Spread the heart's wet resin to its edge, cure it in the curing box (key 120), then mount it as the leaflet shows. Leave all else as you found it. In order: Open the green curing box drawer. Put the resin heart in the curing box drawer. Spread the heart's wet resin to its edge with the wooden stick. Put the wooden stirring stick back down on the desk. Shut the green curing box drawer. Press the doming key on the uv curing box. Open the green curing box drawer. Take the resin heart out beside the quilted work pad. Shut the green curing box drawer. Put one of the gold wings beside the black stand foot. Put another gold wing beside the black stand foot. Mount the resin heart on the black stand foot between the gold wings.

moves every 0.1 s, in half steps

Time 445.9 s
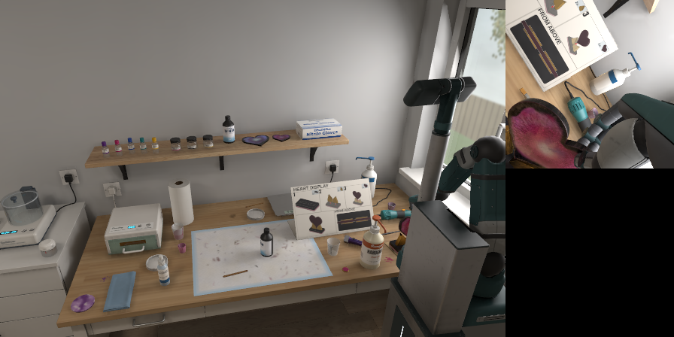C527 R682737591524596512471495596002t514537624i522554625m505555625e680619502

R496504499
R496508499
R498510500
R500510500
R500512498t504528487
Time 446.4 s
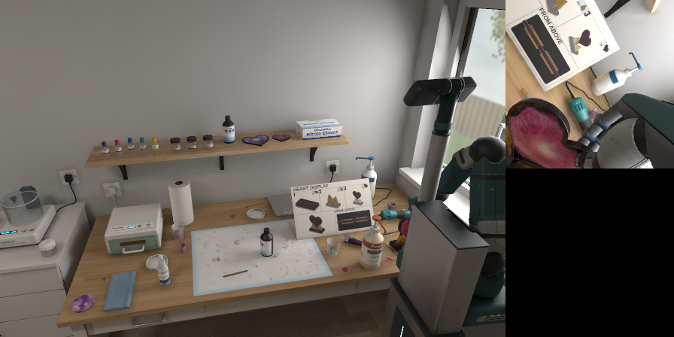C527 R682739591524596513471494596002t514538624i522554625m505556625e680619504

R500498500
R498498498
hold
hold
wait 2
R500498498
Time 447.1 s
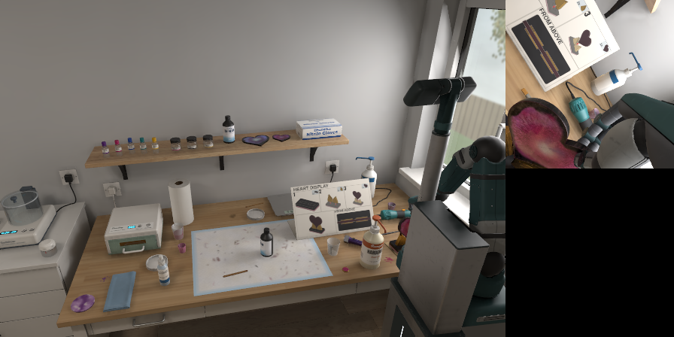C527 R682738591524596512471495596002t514538624i522554625m505556625e680619503

R500494498
R502494500500502502500
R504496501501506504500t505528488m500488494
R504498501503508505500
R504498499503506505500
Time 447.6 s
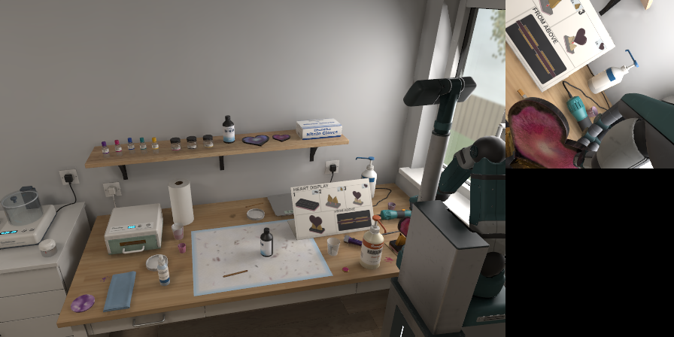C527 R682738591522597513475493597002t515537624i522554625m506555625e680619503

R502498498501504504500
R502500498502504502500
hold
hold
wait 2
R500500498
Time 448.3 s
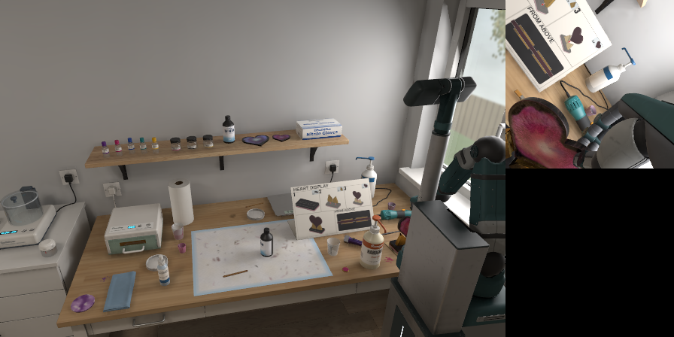C527 R683738591521597513477492597002t515537624i522554625m506555625e680619503

R500504498
R500506498
R498508500
R498508500
R498508500t505528487
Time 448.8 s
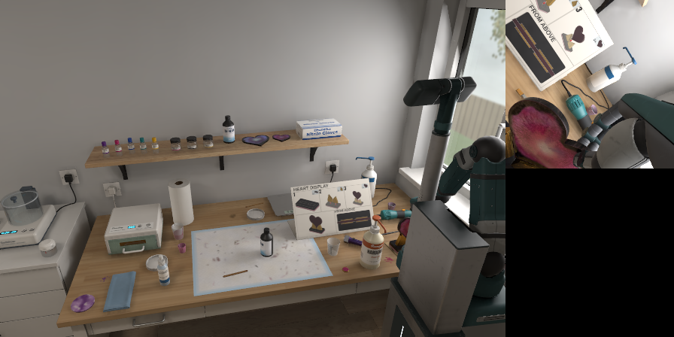C527 R683740591521597513477492597002t515537624i522554625m506555625e680619504

R500508500
R500508500
R500508500
R500506498
R500506498
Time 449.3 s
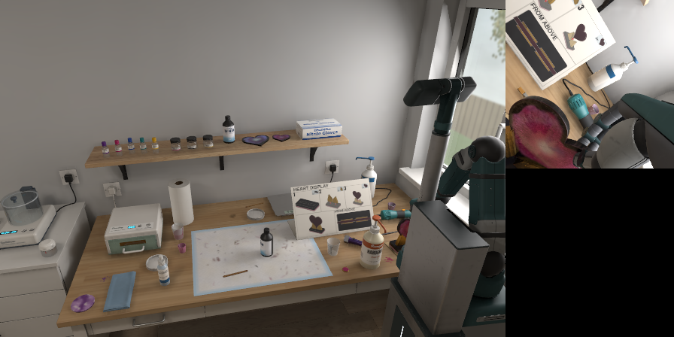C527 R683741591521597513477492597002t515538624i522554625m506555625e680620506

hold
hold
R500500500
hold
R500500500
hold
Rt506528487m499488493
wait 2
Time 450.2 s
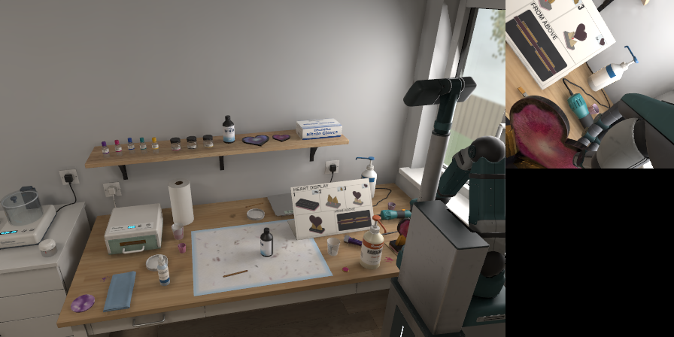C527 R683741591521597513477492597002t516537624i522554625m505555625e680620506

hold
hold
Rt503515495i499491497m500494498
R500504500t499500500i500499500m500499500
Rt500498500i500502500m500502500
Rt500497500i500503500m500503500
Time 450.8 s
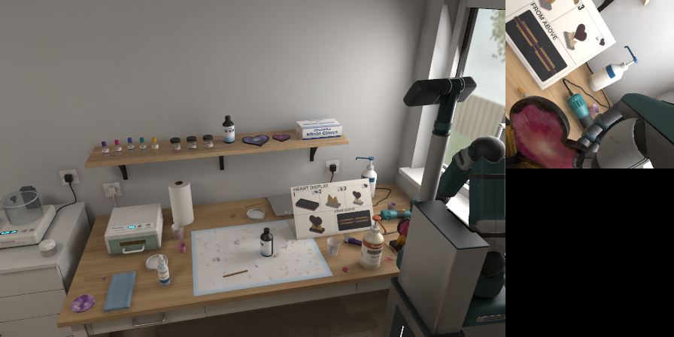C527 R683741591521597513477492597006t515535625i522555625m504556626e680620506

hold
Rm500501500
Rt500495500i500506500m500506500
hold
Ri499505500
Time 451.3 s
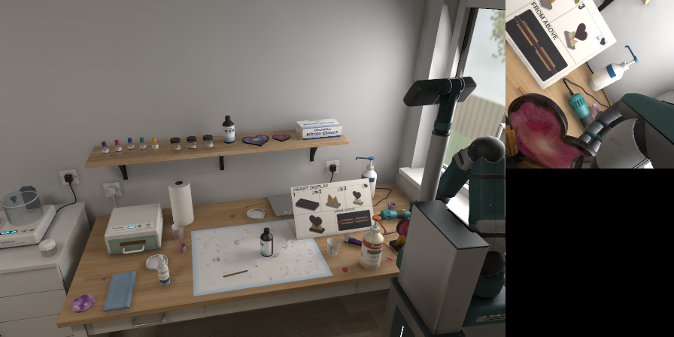C527 R683742591521597513477492597017t515531625i522562625m504562625e680620506

hold
hold
hold
Rt500495500i500506500m500505500
hold
Ri500504500
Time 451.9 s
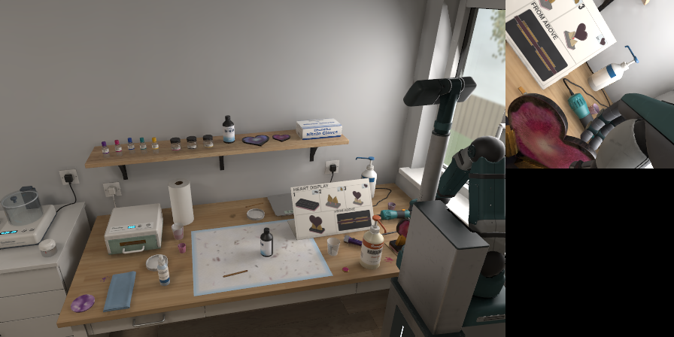C527 R683742591521597513477492597028t515525625i521569625m504568626e680620506

hold
hold
hold
Rt500497500i500503500m500503500
hold
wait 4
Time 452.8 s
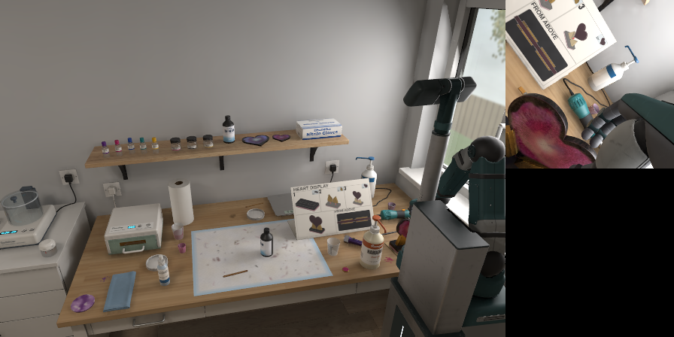C527 R683742591521597513477492597035t515522624i521572625m504572626e680620506

R496482497
R491464494
R489448492500498500500
R488444487
R489440475496498501500
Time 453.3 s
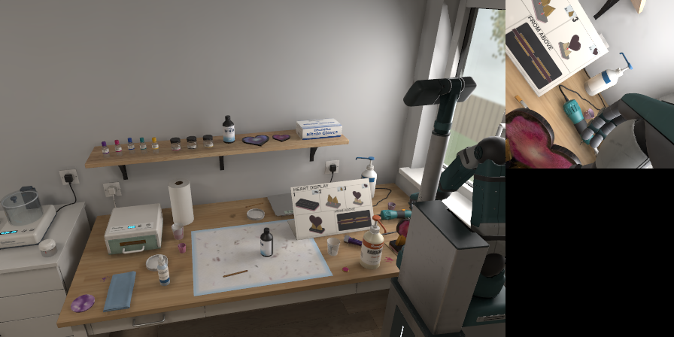C527 R681731589520597513476492597035t515522624i521572625m504572626e680617497

R490438459492498500500
R492442439486498499500
R495452425482498500500
R497466434484500501500
R499478453488500500500
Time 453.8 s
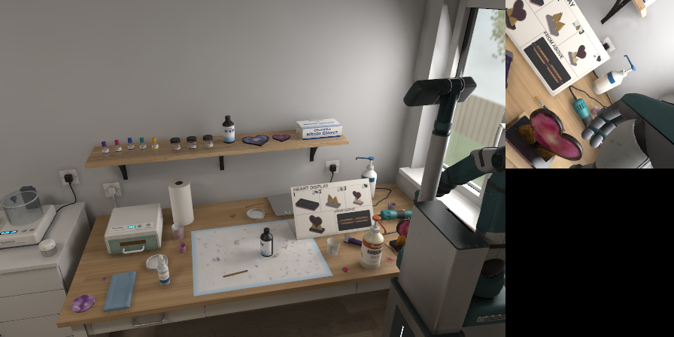C527 R679719572520598502474504597035t515522624i521572625m504572626e679613473

R501488476492500500500
hold
hold
hold
hold
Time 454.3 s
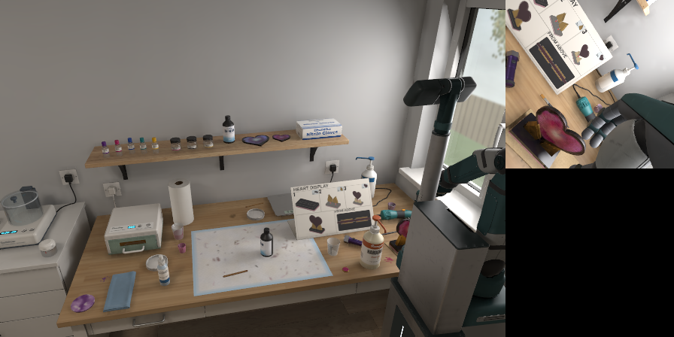C527 R679718571520598500474505597035t515522624i521572625m504572626e679613472

hold
hold
hold
hold
hold
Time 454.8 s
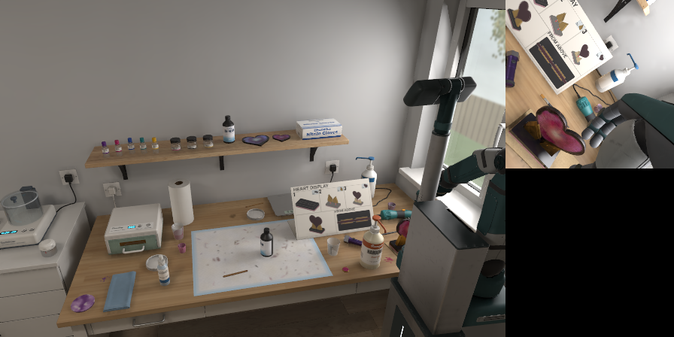C527 R679718571520598500474505597035t515522624i521572625m504572626e679613472

done
